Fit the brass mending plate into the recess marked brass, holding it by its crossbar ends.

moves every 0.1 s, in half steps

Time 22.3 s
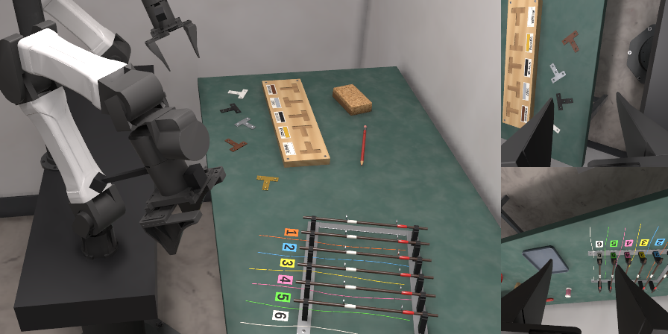C537 R473684446536592486534501594075 L461683603544586474414533462075

L500500500500500500489
L507488493506516494500
L516472480512540485500
L526458469521566477500
L535444459528590470500
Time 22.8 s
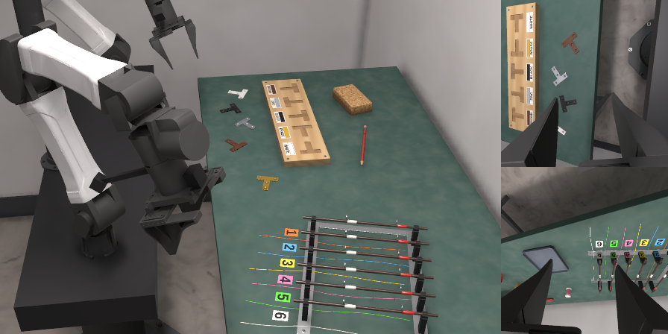C537 R473684446536592486534501594075 L463682602543586473411536473064

L537442450533606467500
L538452447536614467500
L536462449537616469500
L535470451537618469500
L535478454536618470500
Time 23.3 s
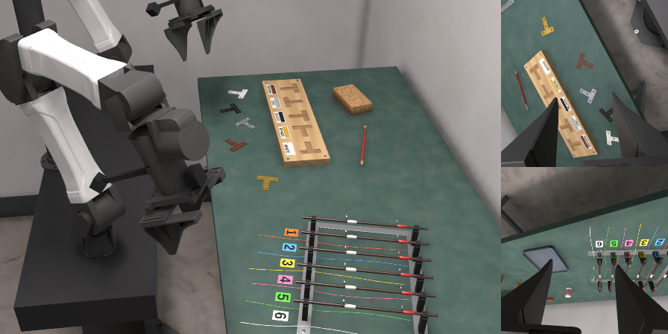C537 R473684446536592486534501594075 L470675594539586466418549530064

L535488454534618471500
L534498457532618472500
L537506457531618471500
L540512455528618470500
L545516455527618468500
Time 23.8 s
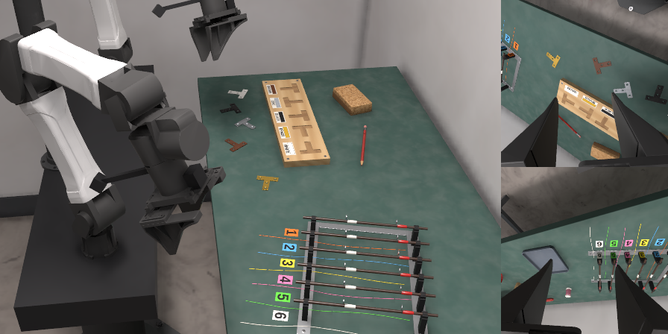C537 R473684446536592486534501594075 L478675586529587461458549577064

L550520452524618468500
L554526451523618466500
L559534448521618465500
L560542445521618465500
L561548440518618465500
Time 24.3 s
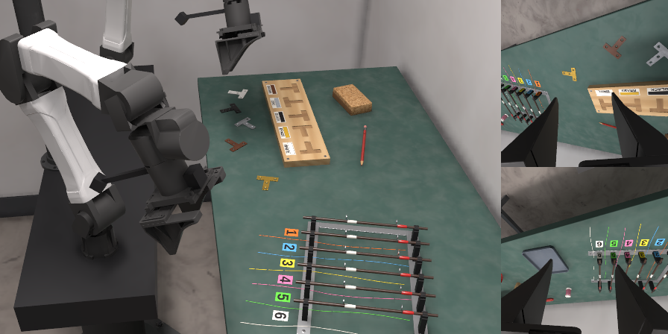C537 R473684446536592486534501594075 L489680577520588457517540590064

L561552435515620464500
L562558430513620465500
L561564425512620464500
L560570419511620465500
L556576417510618463500
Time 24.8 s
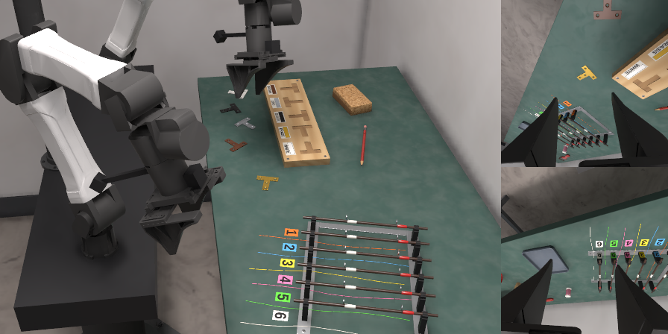C537 R473684446536592486534501594075 L500690565511589455571525566064

L553580412508618464500
L550588407505620463500
L551596401502618463500
L550606397502614463500
L543616408501600468500
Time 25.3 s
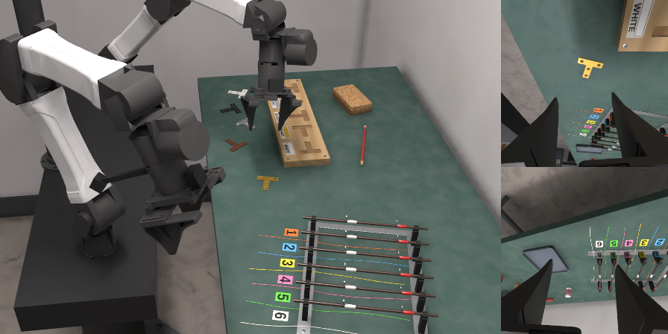C537 R473684446536592486534501594075 L509704550501589454599506515064

L531626426501580476500
L515620453500556486500
L505602475500534493500
L500576488498518497500
L492554495500510500500
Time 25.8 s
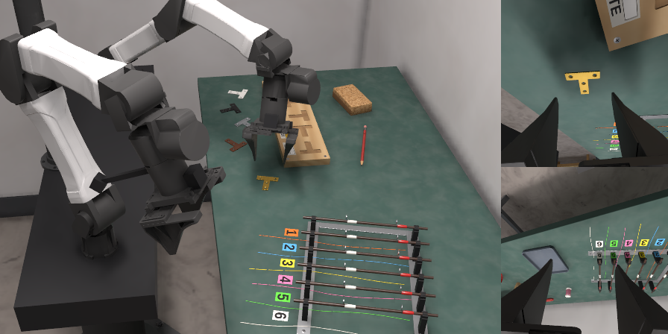C537 R473684446536592486534501594075 L511719543495590456599499488064

L492538498499506503500
hold
L497520495499504503500
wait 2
L496518493499502503500
L504508483494500494500
L512502474487498487500
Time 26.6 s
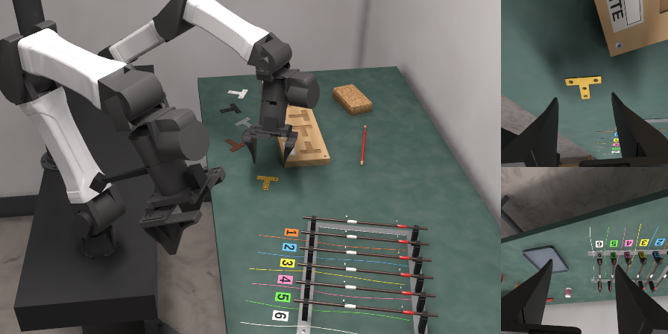C537 R473684446536592486534501594075 L511721543496590456599499487064

L508510471486496485500
L501516471
L498518475489498490500
L499520477493498493500
L499524484495498496500
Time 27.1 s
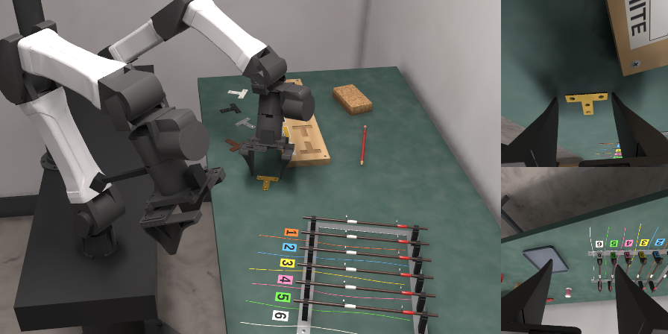C537 R473684446536592486534501594075 L509728543497589455599498489064

L493532493498500501500
L489540498502500503500
L482546502503500505500
L482546502
L483546504504500507500
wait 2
L496504498500500500500
L506470491497500495500
L509464487495500492500
L507470481494500490500
L505486482
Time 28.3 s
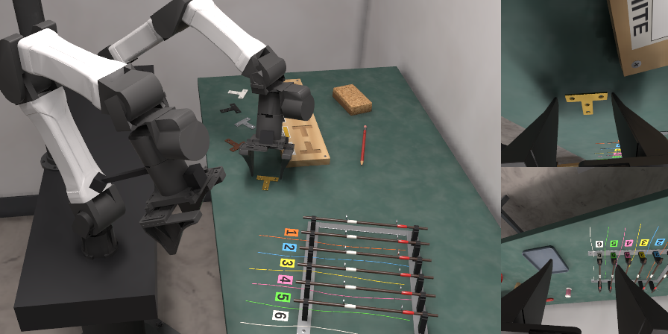C537 R473684446536592486534501594075 L509728543498589455599497490064

L499504484497500492500
L495516489500500496500
L491526494503500501500
L486536500505500504500
L482546505507500507500
L480548506
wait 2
L482546505507500507476
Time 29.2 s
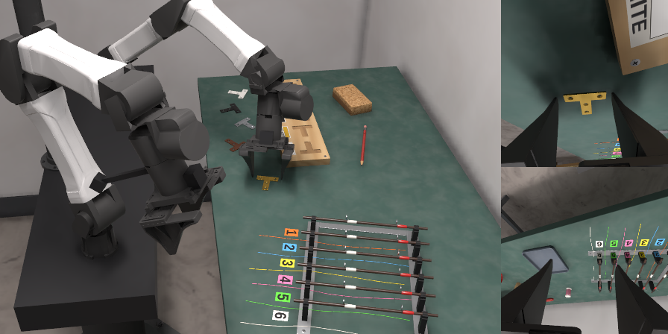C537 R473684446536592486534501594075 L509729542499589454599496490064

hold
hold
L482546505
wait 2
L488498508507500503500
L498454515504498500500
L517420541506496494500
L535396573510490489500
L554398608512486485500
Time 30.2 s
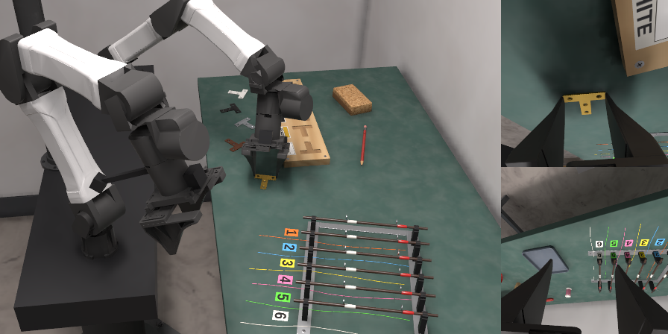C537 R473684446536592486534501594075 L508727545498590457600498491049

L575410632511482481500
L584430650513478480500
L581454660517478482500
L574478657521478489500
L568492651522480493500
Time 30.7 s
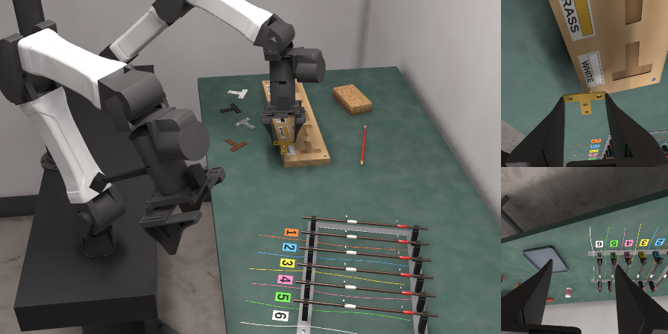C537 R473684446536592486534501594075 L522718567511592462599490504049

L562498645521482496500
L565502639520482494500
L560512620517484496500
L546528601514488500500
L525544572512492504500
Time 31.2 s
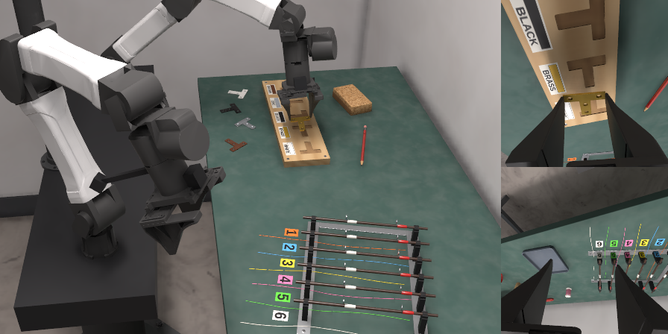C537 R473684446536592486534501594075 L532716589519594471598484515049

L512550545
L502542525
L499532513
L497530507502502503500
hold
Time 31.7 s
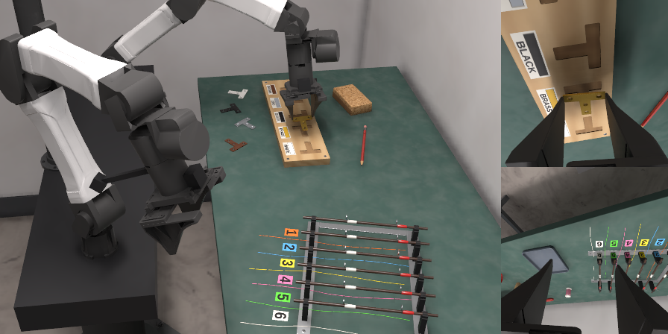C537 R473684446536592486534501594075 L534720594519595474598485516049

hold
L502532506504500502500
L503540508
L504546510
L502550511
L499548510
L495544510
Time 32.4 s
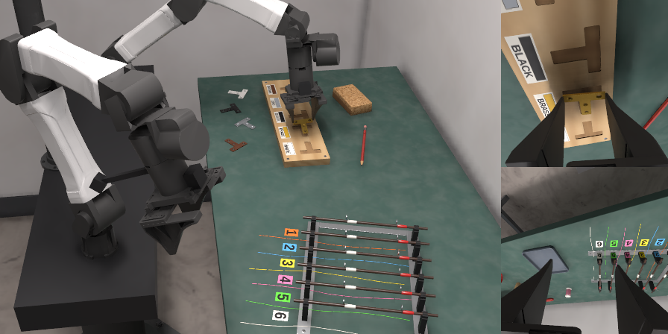C537 R473684446536592486534501594075 L534722594519595475598485516049

L495540510505500504500
L493536512
L495532510505500504500
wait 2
L471534507504500517500
L452536500501498528500
L451536491497498533500
L457534480494498535500
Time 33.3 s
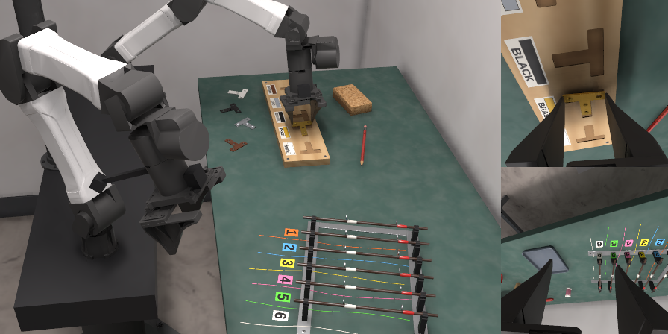C537 R473684446536592486534501594075 L533724594517595475598486516049

L472530475491498530500
L486526471486498523504
L493530474
L494534480490498514500
L488544493494498513500
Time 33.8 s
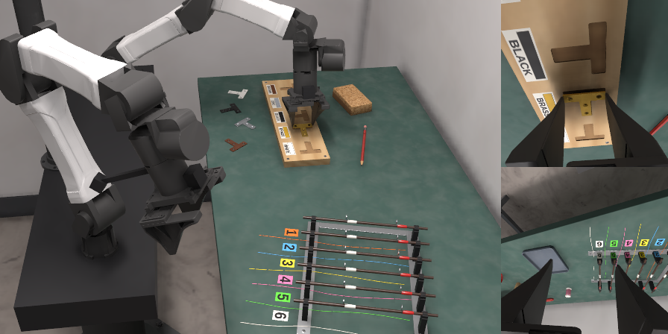C537 R473684446536592486534501594075 L534725592511595472598494517049

L482550502499498513500
L481552503
hold
hold
L478546500
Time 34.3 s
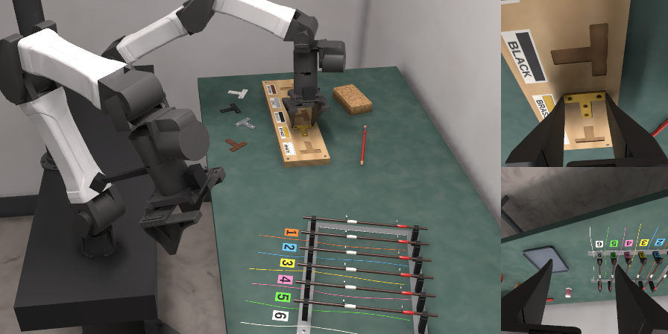C537 R473684446536592486534501594075 L534726592511595472598494518049

hold
hold
L490522499500500507511
L499504498500500500500
L497500499
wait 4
L493464500500500500515
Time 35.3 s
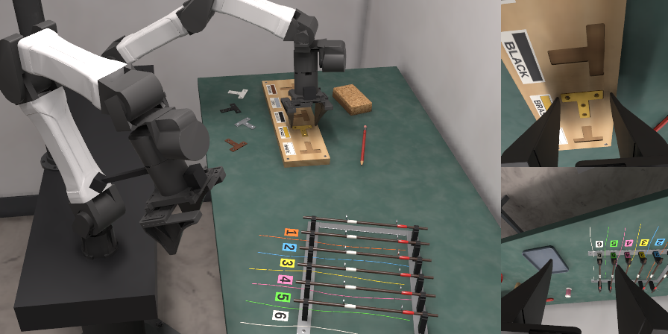C537 R473684446536592486534501594075 L535725592512595472598493518060

L483428504
L460406509
L442390513500500500500
L438382514500500496500
L436396515
